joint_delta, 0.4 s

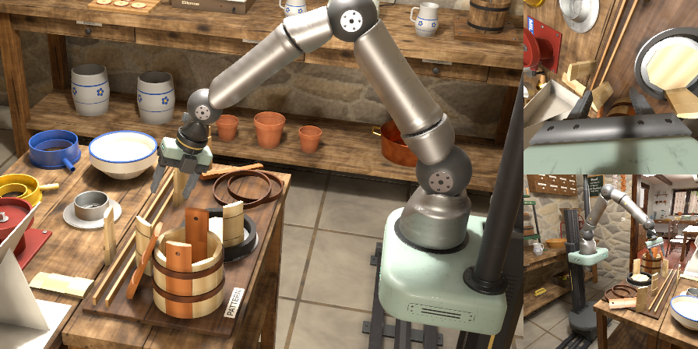R joints 7 32 13 102 -5 27 67, 633 46 192, 34 9 -94, -81 -48 -34, 68. Torso joints 501. Base. Camera 187 1356 1042, 15 -85 -50, -98 -20 4

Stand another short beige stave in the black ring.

R485552518410409556420508 B500500500
